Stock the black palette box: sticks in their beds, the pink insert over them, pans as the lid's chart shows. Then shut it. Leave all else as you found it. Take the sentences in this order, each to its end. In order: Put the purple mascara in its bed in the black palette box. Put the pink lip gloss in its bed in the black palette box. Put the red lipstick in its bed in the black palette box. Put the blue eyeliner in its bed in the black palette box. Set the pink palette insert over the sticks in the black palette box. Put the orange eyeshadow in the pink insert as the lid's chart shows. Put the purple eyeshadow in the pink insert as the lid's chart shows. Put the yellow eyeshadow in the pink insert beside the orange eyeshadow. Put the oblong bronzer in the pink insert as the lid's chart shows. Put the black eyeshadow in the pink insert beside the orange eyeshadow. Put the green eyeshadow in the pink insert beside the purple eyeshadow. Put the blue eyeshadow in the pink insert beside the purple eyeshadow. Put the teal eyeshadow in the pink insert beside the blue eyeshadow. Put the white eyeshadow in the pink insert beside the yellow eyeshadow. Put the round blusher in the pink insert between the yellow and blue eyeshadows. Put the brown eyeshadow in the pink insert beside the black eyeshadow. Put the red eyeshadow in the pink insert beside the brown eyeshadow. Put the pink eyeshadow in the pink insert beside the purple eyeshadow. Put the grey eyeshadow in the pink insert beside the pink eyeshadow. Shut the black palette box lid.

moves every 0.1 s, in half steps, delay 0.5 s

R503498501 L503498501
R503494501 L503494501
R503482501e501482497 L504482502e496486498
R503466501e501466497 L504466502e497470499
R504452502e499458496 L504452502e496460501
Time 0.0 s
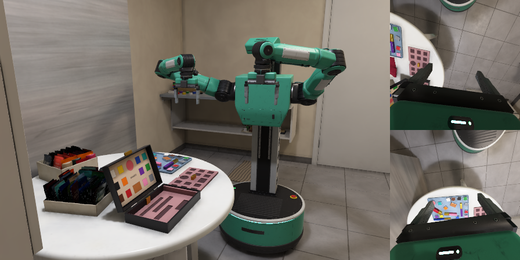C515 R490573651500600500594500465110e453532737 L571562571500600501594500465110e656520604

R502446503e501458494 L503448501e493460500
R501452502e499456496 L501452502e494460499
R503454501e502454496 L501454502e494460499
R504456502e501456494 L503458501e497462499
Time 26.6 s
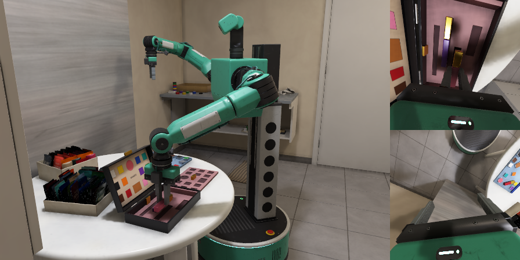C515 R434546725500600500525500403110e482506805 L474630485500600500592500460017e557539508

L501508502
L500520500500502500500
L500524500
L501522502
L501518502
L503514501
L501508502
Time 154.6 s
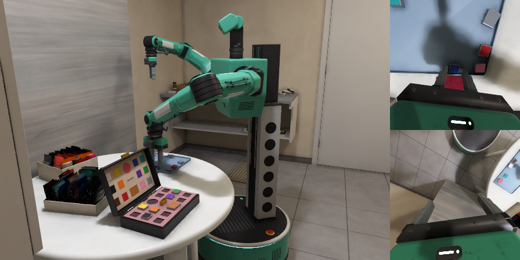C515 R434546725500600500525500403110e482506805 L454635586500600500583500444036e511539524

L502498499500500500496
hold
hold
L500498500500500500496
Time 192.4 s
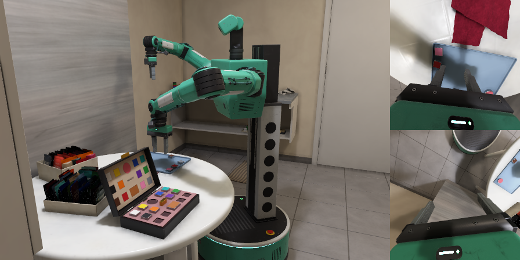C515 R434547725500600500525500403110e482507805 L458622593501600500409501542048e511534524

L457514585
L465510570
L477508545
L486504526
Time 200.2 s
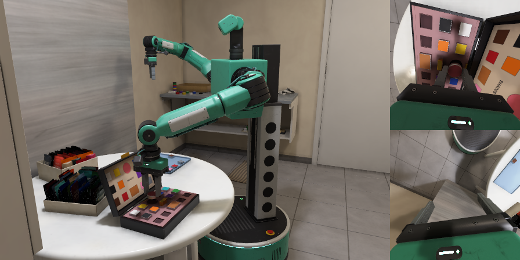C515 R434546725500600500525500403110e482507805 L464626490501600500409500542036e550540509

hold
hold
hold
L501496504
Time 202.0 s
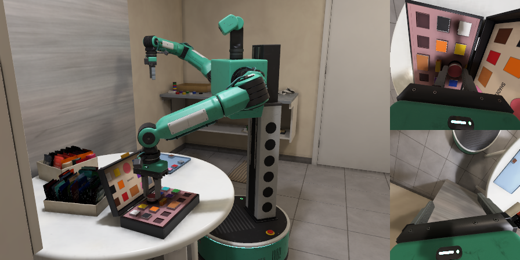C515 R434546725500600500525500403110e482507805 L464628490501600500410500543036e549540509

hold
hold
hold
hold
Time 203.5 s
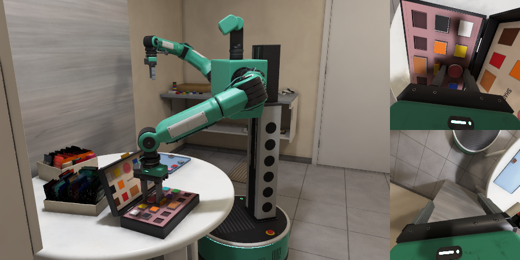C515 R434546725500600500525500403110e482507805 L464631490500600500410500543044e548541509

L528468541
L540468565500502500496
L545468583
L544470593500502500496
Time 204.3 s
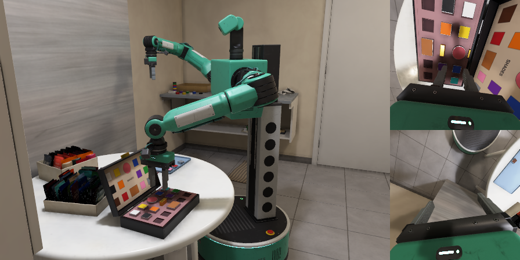C515 R434546725500600500525500403110e482507805 L470622501500600500410500543040e557539508

L517490610
L512494610500504500500
L506496612500506500500
L503500611
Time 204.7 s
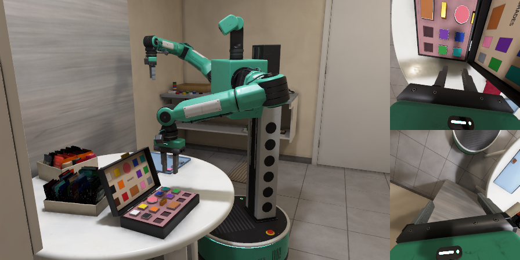C515 R434546725500600500525500403110e482507805 L478616522500600500411500545036e566539507

L500506609502504499500e426484509
L494508608503504501500e414482515
L492510609502504499500e404484519
L491514608500504500500e397492527
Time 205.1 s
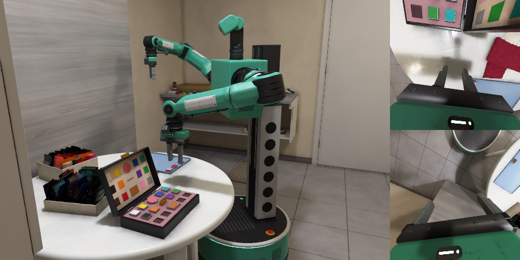C515 R434546725500600500525500403110e482507805 L481615546500600499413500549036e563537507

L488518607500506500500e393498534
L486518607e389504547
L483520606503504501500e392504552
L483524606503504501500
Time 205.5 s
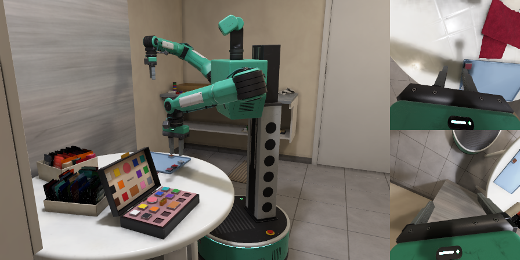C515 R434546725500600500525500403110e482507805 L479616570500600500414500551036e547534509

L482526602501504502500
L482528597
L484524586500502500500e419520570
L487520567e439512559
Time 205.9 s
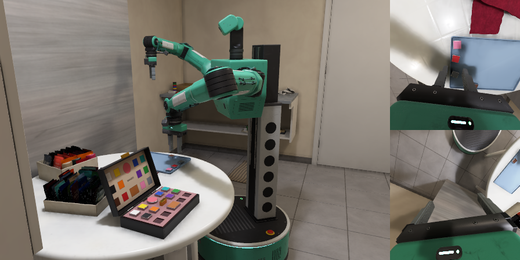C515 R434547725500600500525500403110e482507805 L476620593501600499416501554036e524533517

L493514546
L496508527
L499504513
L500502507
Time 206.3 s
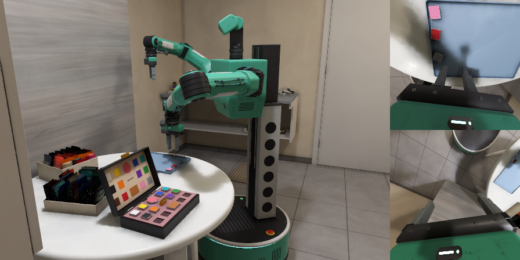C515 R434547725500600500525500403110e482507805 L472626615500600500417500556036e501537532

hold
hold
L502498499
hold
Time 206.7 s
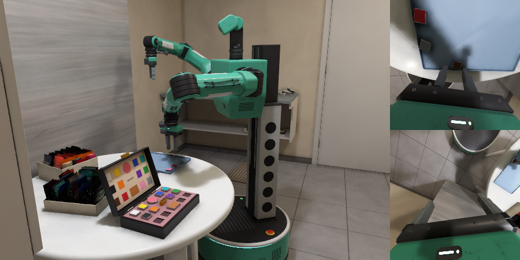C515 R434547725500600500525500403110e482507805 L470629624501600499417501556036e492540541

hold
hold
hold
L502500496
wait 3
L499516498
L496534498
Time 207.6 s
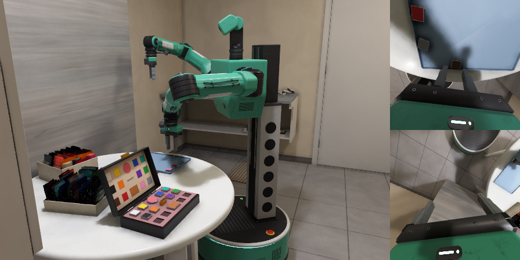C515 R434547725500600500525500403110e482507805 L470630625500600500417501556036e491540542

L497536499
L499528498
L502516499
L504506499
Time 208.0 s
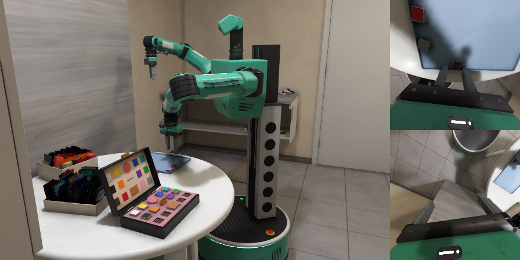C515 R434546725500600500525500403110e482507805 L470630625500600500417500556036e491540542

hold
hold
L502498499501500502496
hold
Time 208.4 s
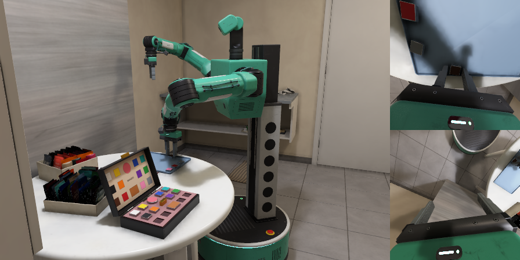C515 R434547725500600500525500403110e482507805 L469638625501600500417501556036e490545543

L502498499500500500496
hold
L500498500500500500496
hold
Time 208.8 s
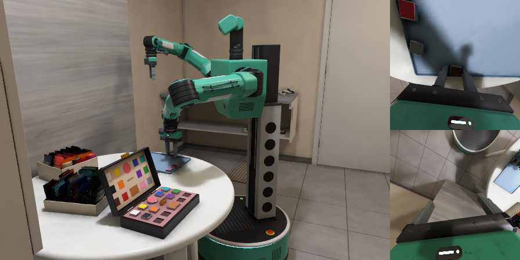C515 R434547725500600500525500403110e482507805 L469638625500600500417500556036e490546543

L502500499500500500496
hold
L502500499500500500496
hold
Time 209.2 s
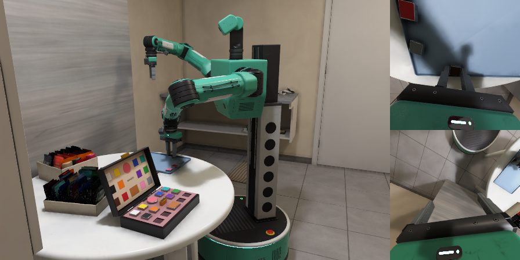C515 R434547725500600500525500403110e482507805 L469638625500600500417500556025e490546543

hold
L502490499500500500505
L503480498
L504468495e504478492
L506462484e513470487
L508460456
L513464426
L515466405
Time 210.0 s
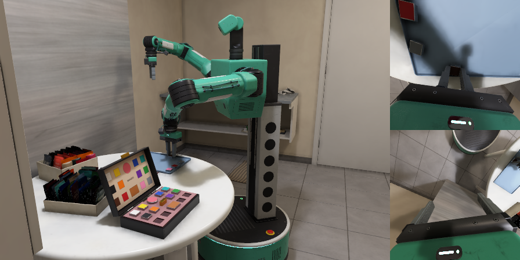C515 R434547725500600500525500403110e482507805 L469637625500600500417500556025e490545543

L517472394500498500500e590476429
L517476389500496500500
L516478392
L515482391500496500500
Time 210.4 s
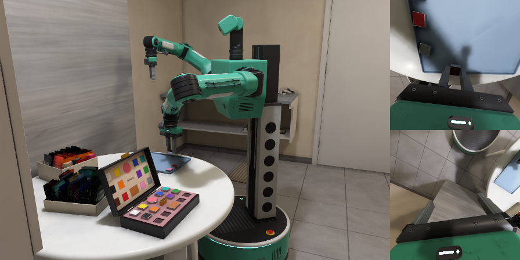C515 R434547726500600499525499403110e482507805 L470630620500600500417500556025e494540538

L513482387498496501500e602492455
L513486387497496499500
L511486388499496498500
L510488391500496500500
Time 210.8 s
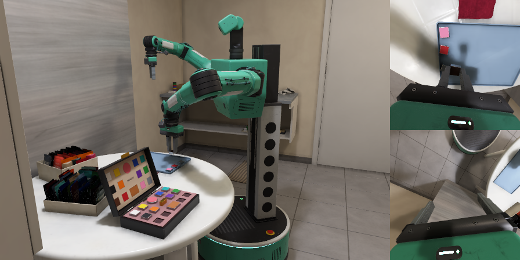C515 R434546725500600500525500403110e482507805 L473624598500600500417500555025e514535522

L508488391498496501500
L507490389497496499500
L507492389499496498500
L505494390500496500500
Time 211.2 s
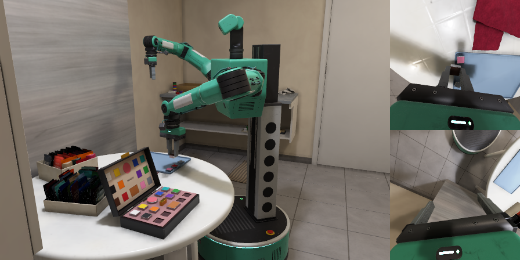C515 R434546725500600500525500403110e482506805 L476620574500600500415500553025e537534512

L504494388498496501500
L504496388498496501500e532502500
L502496390498496501500e517500500
L498496390498496501500e507502500
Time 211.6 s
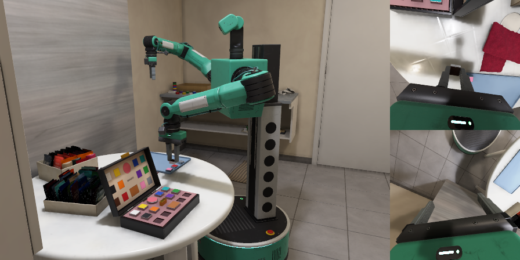C515 R434546725500600500525500403110e482506805 L477618550500600500414500550025e556537508

L498498390497496499500e500500500
L497502389500496500500e486498500
L493504391500496500500
L492504392498496501500
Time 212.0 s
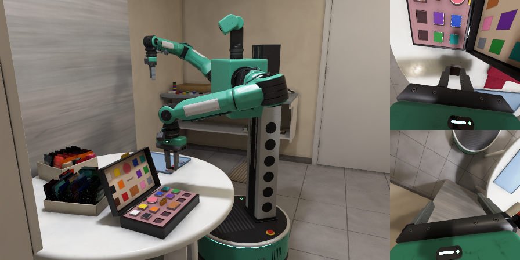C515 R434546725500600500525500403110e482507805 L478617525500600501412500548025e566538507

L492508392497496499500
L489512391
L485514396498498501500
L487518410
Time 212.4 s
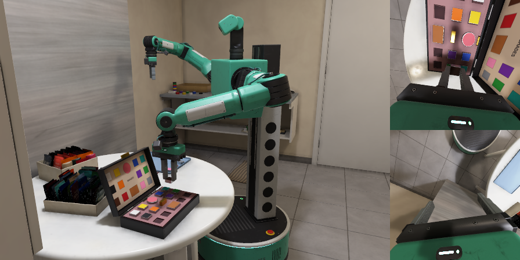C515 R434546725500600500525500403110e482507805 L478618501500600501411500545025e567539507

L489520430
L492520457
L496518481
L498512494
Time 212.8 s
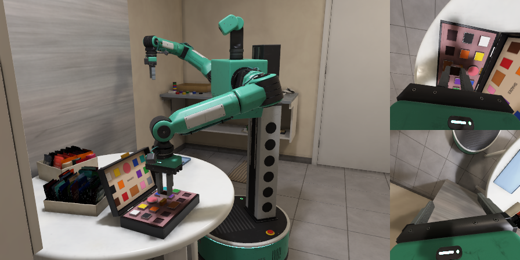C515 R434546725500600500525500403110e482507805 L476620477501600501410500543025e559539508

Re498498497 L501506502e487498502
L499502503
L499498503
hold
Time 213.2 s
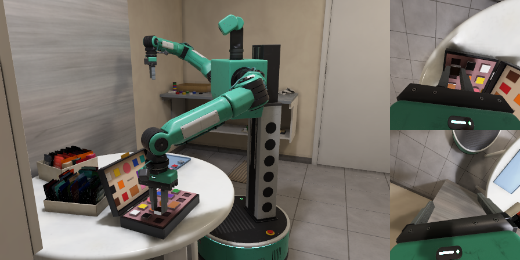C515 R434546725500600500525500403110e482507805 L474625461500600501409500542025e548542509

hold
hold
hold
L501496504
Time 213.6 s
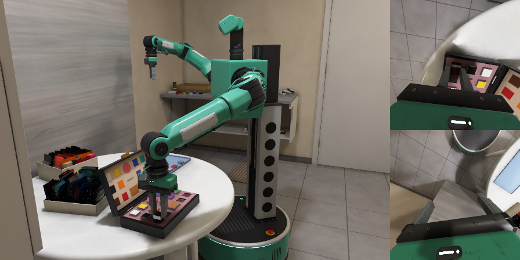C515 R434546725500600500525500403110e482507805 L473627460500600500409500542025e546542509

hold
L501496504
hold
hold
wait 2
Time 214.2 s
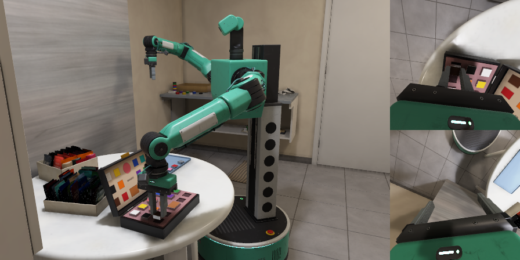C515 R434546725500600500525500403110e482507805 L473627460500600500409500542025e546542509

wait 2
L500506500
L501516497
L501516497
L501510502
L501504502
hold
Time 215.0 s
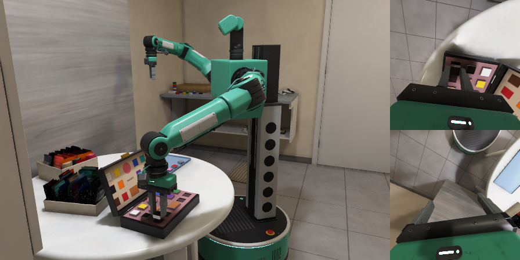C515 R434546725500600500525500403110e482507805 L473627460500600500409500542025e546542509

hold
L501498502
hold
hold
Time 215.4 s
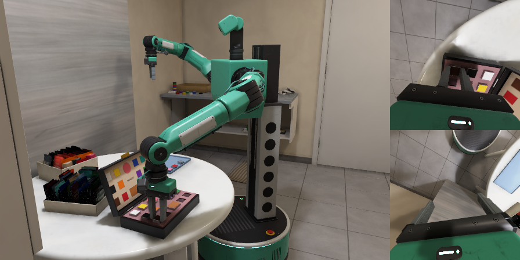C515 R434546725500600500525500403110e482507805 L473630460500600500409500542025e545543510

hold
L502498503500500500510
L502498503500500500507
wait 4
L501488502
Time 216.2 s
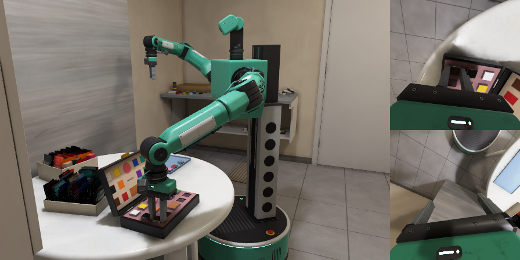C515 R434546725500600500525500403110e482507805 L473631460500600500409500542035e544544510

L501478502
L503470508
L506468520
L510470546
L513474576500502500504
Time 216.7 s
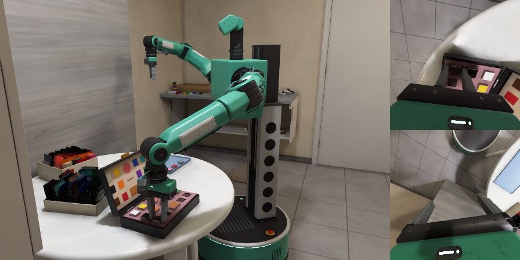C515 R434546725500600500525500403110e482507805 L473631460500600500409500542032e545544510

L515480596
L514484606500502500500
L515488611500504500500
L513492612500506500500e533496499
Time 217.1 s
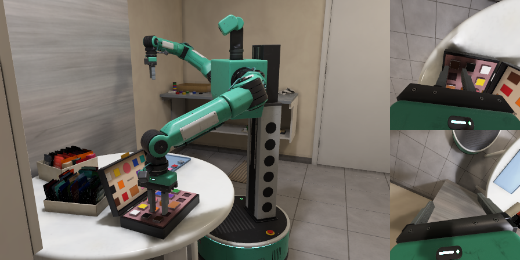C515 R434546725500600500525500403110e482507805 L473625463500600500409500542032e548541509

L512494613502506499500e522496500
L511496611502506499500e514500500
L511500611502506499500e507500500
L509502610503506501500e496496501
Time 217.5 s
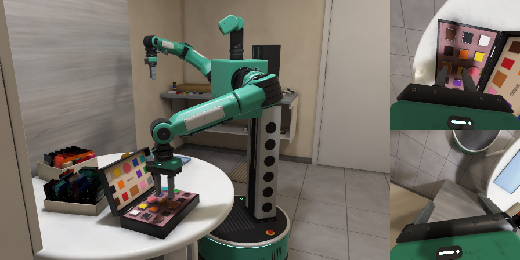C515 R434546725500600500525500403110e482507805 L476621483500600500410500544036e561539507

L508502611503506501500
L505504610500506500500
L503506611500504500500
L501508611502504499500
